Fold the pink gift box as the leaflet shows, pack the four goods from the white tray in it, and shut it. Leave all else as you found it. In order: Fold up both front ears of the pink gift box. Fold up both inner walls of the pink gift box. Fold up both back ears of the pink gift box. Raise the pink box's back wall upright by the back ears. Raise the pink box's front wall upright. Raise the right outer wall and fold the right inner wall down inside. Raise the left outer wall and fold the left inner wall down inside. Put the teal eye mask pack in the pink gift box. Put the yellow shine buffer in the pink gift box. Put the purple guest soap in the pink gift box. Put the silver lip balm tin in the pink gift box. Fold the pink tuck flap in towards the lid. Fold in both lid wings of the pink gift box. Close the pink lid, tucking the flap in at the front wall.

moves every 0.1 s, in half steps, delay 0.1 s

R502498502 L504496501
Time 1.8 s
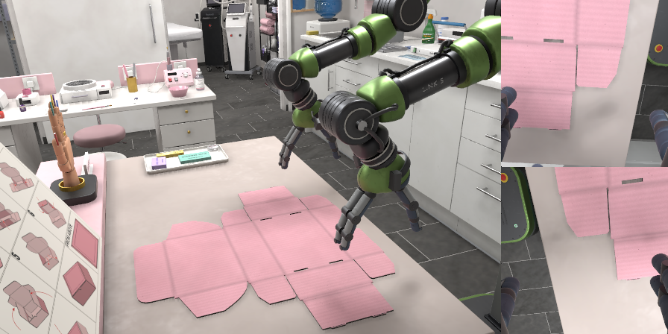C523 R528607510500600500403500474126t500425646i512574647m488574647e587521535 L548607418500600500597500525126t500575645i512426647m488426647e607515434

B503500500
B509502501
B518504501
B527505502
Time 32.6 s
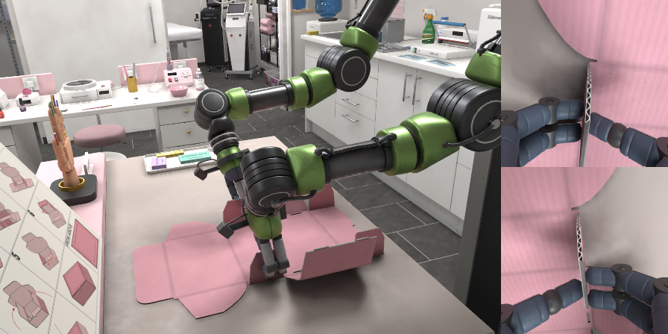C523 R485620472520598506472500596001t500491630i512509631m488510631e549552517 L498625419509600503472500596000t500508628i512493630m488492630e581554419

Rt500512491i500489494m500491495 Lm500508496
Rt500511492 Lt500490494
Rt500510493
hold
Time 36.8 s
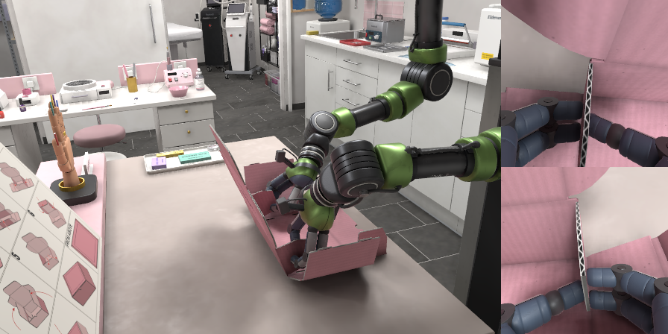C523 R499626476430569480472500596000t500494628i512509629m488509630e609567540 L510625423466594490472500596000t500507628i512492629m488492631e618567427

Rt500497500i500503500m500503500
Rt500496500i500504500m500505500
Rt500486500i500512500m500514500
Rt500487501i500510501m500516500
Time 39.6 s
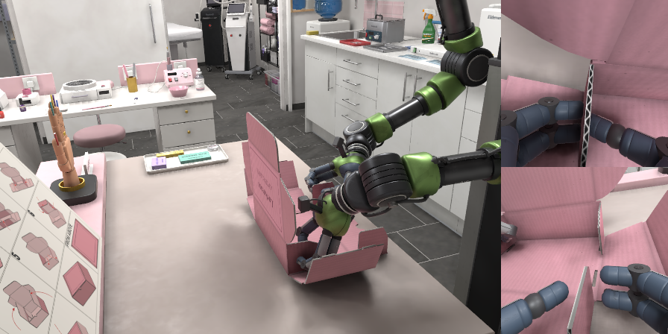C523 R528620485420533450450509586027t500477629i512522630m488522630e636560543 L513627424447583484472501596000t500507628i512492630m488492630e631568430

hold
hold
Li500508496m500512491
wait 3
R498500500
hold
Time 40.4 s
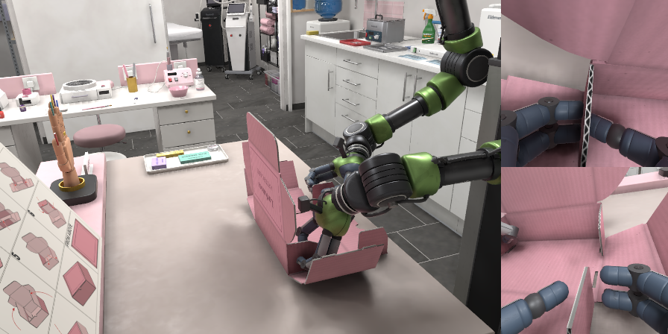C523 R528620485420533450450509586027t500477629i512522630m488522630e636560543 L513627423447583484472501596000t500507628i512492630m488492630e631568430

hold
hold
R506500501t500504500i500496500m500496500
R511500502t500505500i500495500
R509500502500502500500i500495500m500496500
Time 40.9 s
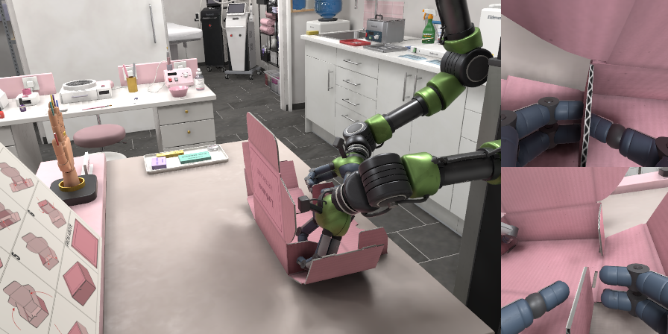C523 R528620485420533450450509586022t500480629i512519630m488519630e637560543 L513627423447583484472501596000t500507628i512492630m488492630e631568430

R505500503t500505500i500495500m500496500
Rt500505500i500495500m500496500
Rt500505500i500495500m500496500
Rt500505500i500495500m500496500
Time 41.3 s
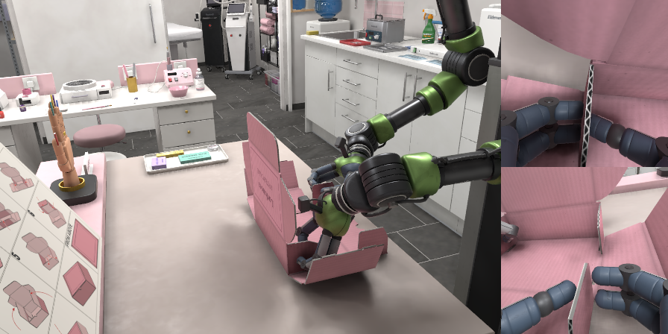C523 R529620485420533450450509586011t500486629i512513630m488515630e637559543 L513627423447583484472501596000t500507628i512492630m488492630e631568430

Rt500505500i500495500m500496500
Rt500505500i500495500m500496500
Rt500505500i500495500m500496500
Rt500499500i500500499m500496501
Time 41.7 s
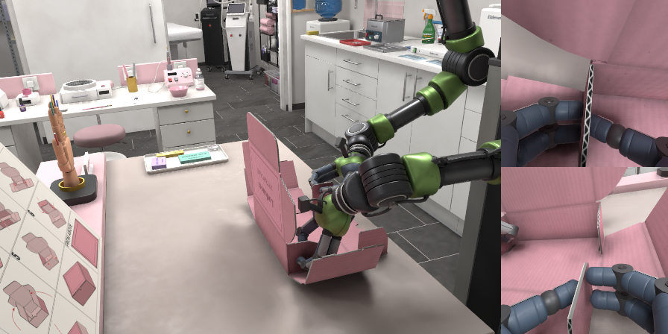C523 R529620485420533450450509586002t500491630i512509631m488511630e637559543 L513627423447583484472501596000t500507628i512492630m488492630e631568430

Ri500500499m500496500
Rt500499499m500495500
Rt500504498i500498499m500499499
R498500498503500493500t500509495i500494497m500496497
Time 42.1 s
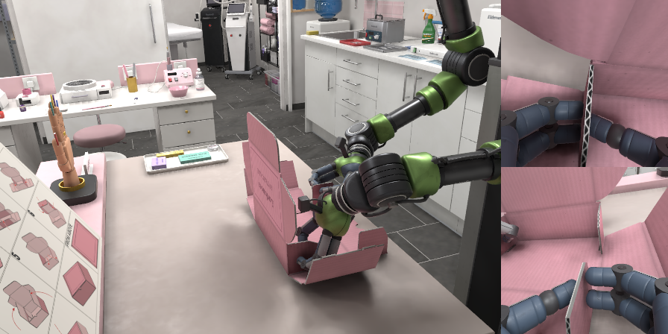C523 R529620485420533450450509586002t500489630i512509630m488508631e637559543 L513627424447583484472501596000t500507628i512492630m488492630e631568430

R495498497505502487500t500514491i500491495m500493495
R491498496507502478500t500513491i500490495m500491494
R489498494510504471500 Lt500493498i500508497m500512490
R486500493512504469500m500490494
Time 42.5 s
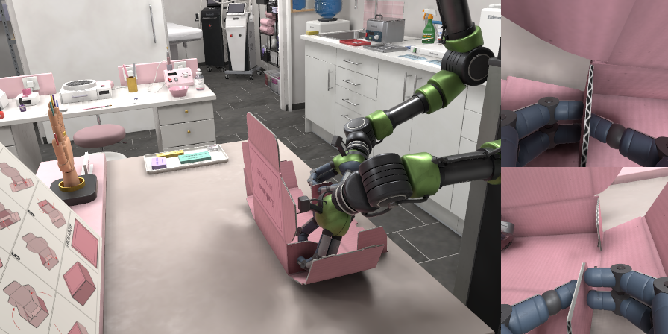C523 R528620485423544453453511587000t500491629i512508629m488508630e637559545 L513627424447583484472501596000t500507628i512492630m488492630e631568430

R484500493512506469500i500491496
R482502494512506471500
R482502494512504473500
R482502492512504473500
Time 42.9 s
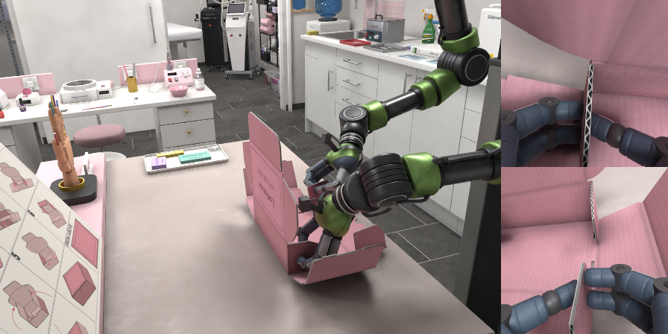C523 R525620484431560460458512590000t500492628i512508629m488508630e634560546 L513627424447583484472501596000t500507629i512492630m488493629e631568430

R482504492511504475500
R481506490511504475500 Lt500492496
R479506490511504475500
R479508490511504475500
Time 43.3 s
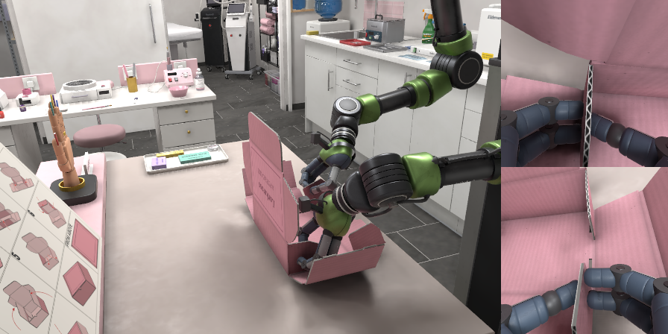C523 R523620484440573467463512592000t500492628i512508629m488508630e629562546 L513627424447583484472501596000t500507629i512492630m488493629e631568430

R479510490512504479500
R481512490512506481500
R481514490513506485500
R482514492511506485500t500511493
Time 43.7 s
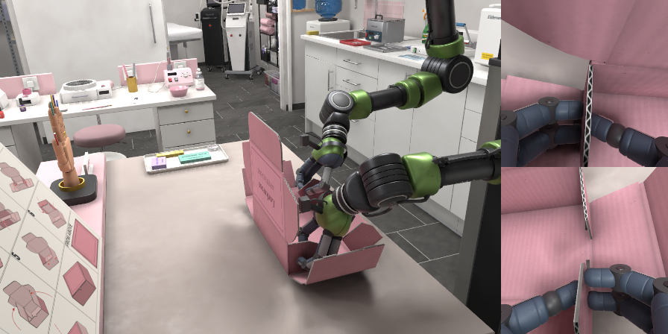C523 R520620483448582475467508594000t500492628i512508629m488508629e622564545 L513627424447583484472501596000t500507629i512492630m488493629e631568430

R484516491512504487500
R484518491512504487500
R484518491512504487500t500510495
R484520491511506485500
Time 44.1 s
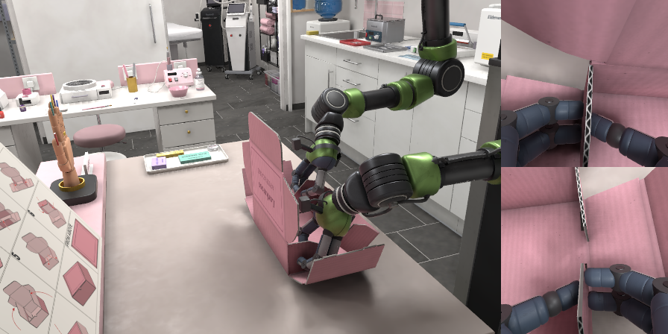C523 R518621482453586482470504595000t500493627i512508629m488509629e618566544 L513627424447583484472501596000t500507629i512492630m488493629e631568430

R484522493511504485500
R487522495513504483500
R489524494515504482500t500509495i500491494
R490524494515504482500
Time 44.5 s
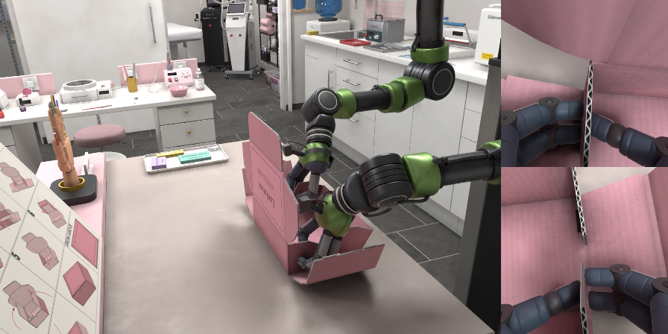C523 R515624481463592491473498596000t500493627i512507630m488509629e609567540 L513627424447583484472500596000t500507629i512492630m488493629e631568430

R490526494513504483500
R491526496512502479500 Lt500492495m500511492
R493528497513502477500 L502508500500500500500
R495528497512500473500 L500508502499498504500
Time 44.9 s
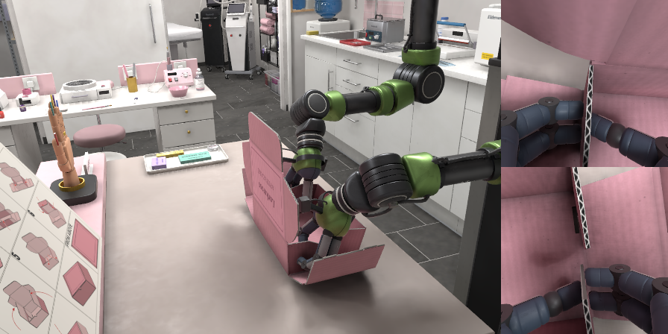C523 R513627481474597500475494596000t500494627i512507630m488509629e600568536 L513627423447583484472501596000t500507629i512493630m488493629e631568430

R497530497510500473500t500508497i500490494 L501506504496494511500
R498528498509500475500 L501506504494490520500
R500522500506500480500 L501504506492486526500
R502514502504500489500 L501504506488486531500
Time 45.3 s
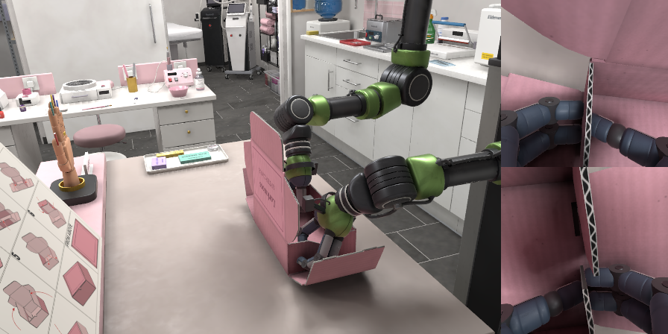C523 R512630480489599506474492596000t500494627i512507630m488509629e591568532 L513627424440577478466500594000t500508629i512493630m488493629e636568430

L501504506487488534500
L501504504485492536500
L500506502485496536500
L502506500487500532500t500491495i500508495m500510494
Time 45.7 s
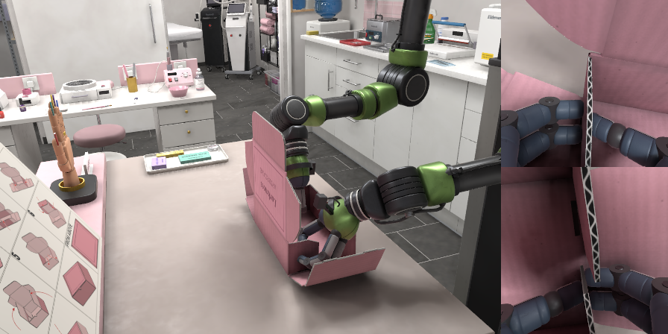C523 R513630480490599506474491596000t500494627i512507630m488509629e590567531 L512627424427560469461500592000t500508629i512492631m488493628e642567430

Rt500507498i500490493 L502506500491500523500
R502514502 L506512501491500516500t500489492i500508494m500507498
Rt500509494i500492496m500490496
L505510503
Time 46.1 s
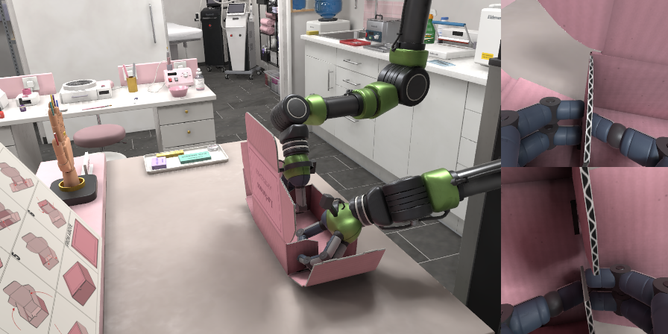C523 R513629480490599506474492596000t500494626i512508628m488509629e591567531 L512626424422553466461503592000t500507628i512493631m488492628e642567430

hold
hold
hold
Rt500507497i500493498m500492497 L510514506
Rt500502499i500497499m500497499 L510514506503500505500
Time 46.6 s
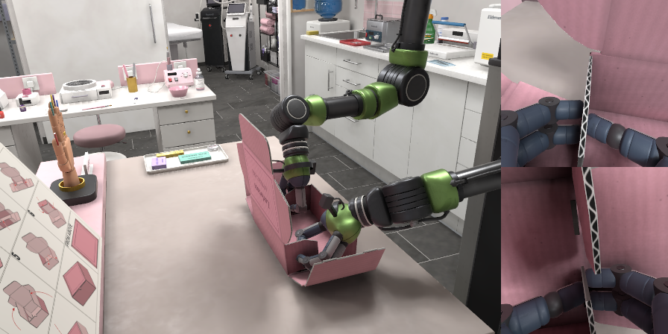C523 R513630480490599506474491596000t500494625i512508629m488509629e590568531 L511626423422552465461503592000t500507627i512492631m488492628e642567430

R502510500t500499500i500501500m500501500 L511516506
R502502502t500498500i500502500m500502500 L511516506505500503500
R500480502498498500500t500497500i500503500m500503500
R500452502495498503500t500496500i500504500m500504500 L510514506503500505500
